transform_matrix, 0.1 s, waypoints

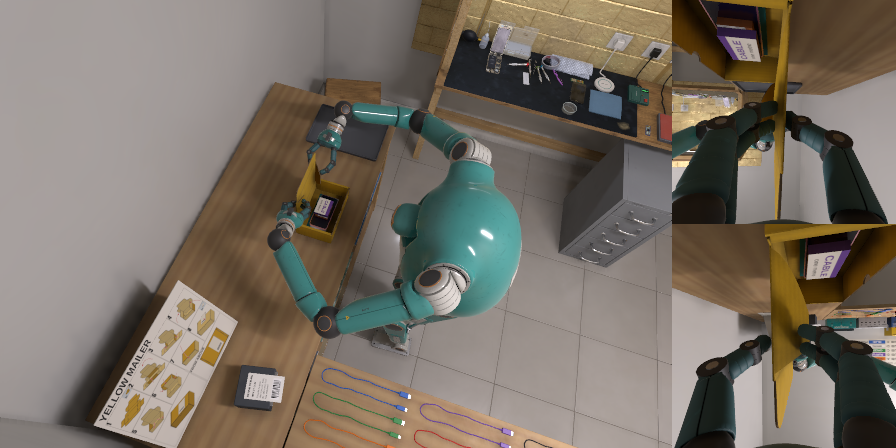R 522 -172 169, 13 88 -46, -99 13 -4, 30, tips 0 -23 145, 12 23 147, -12 25 147. L 533 -10 163, 8 -88 -48, 100 8 2, 2, tips 0 5 143, 12 -13 146, -12 -15 144. Base. Camera 199 719 1510, 12 -46 -88, -95 -32 4
right matrix: -0.027 -0.991 0.133 0.522 -0.456 0.130 0.881 -0.172 -0.890 -0.037 -0.455 0.169; gripper: 0.030; thumb: 0.000 -0.023 0.145; index: 0.012 0.023 0.147; middle: -0.012 0.025 0.147
left matrix: -0.024 0.997 0.077 0.533 0.475 0.079 -0.877 -0.010 -0.880 0.016 -0.475 0.163; gripper: 0.002; thumb: 0.000 0.005 0.143; index: 0.012 -0.013 0.146; middle: -0.012 -0.015 0.144
base: 0.000 0.000 0.000

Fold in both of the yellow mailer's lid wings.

right matrix: -0.027 -0.991 0.134 0.528 -0.456 0.131 0.880 -0.170 -0.889 -0.037 -0.456 0.169; gripper: 0.018; thumb: 0.000 -0.015 0.145; index: 0.012 0.016 0.147
left matrix: -0.029 0.996 0.081 0.532 0.471 0.085 -0.878 -0.010 -0.882 0.013 -0.471 0.162; gripper: 0.000; thumb: 0.000 -0.016 0.131; index: 0.012 0.008 0.136; middle: -0.012 0.005 0.134
base: -0.001 0.000 0.000
